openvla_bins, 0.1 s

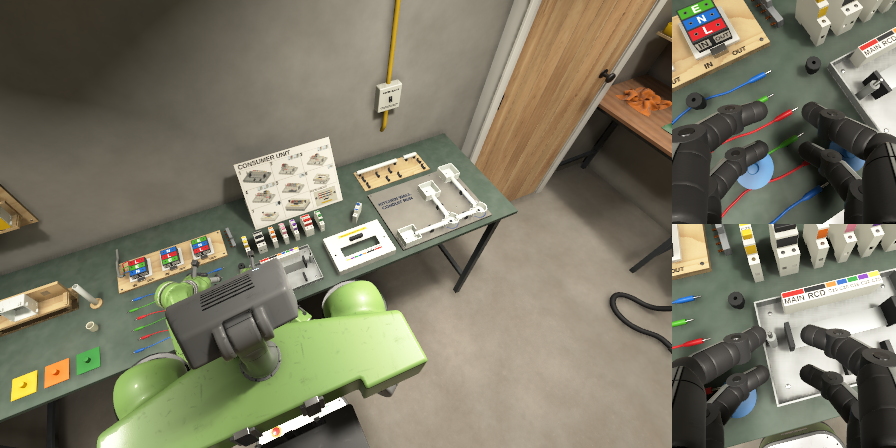R -283 176 1328, -11 -1 99, 98 -15 11, 26, tips 18 -21 147, 18 21 146, -18 21 146, -18 -21 147. L -450 203 1310, 9 -2 100, 99 9 -8, 26, tips 19 21 146, 18 -21 146, -18 -21 146, -18 21 147. Base. Camera 2161, -1 -60 -80

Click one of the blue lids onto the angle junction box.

128 128 128 128 128 128 53 128 128 128 128 128 128 128 128 128 128 128 128 128 128 128 128 128 128 52 128 128 128 128 128 128 128 128 128 128 128 128 124 138 128
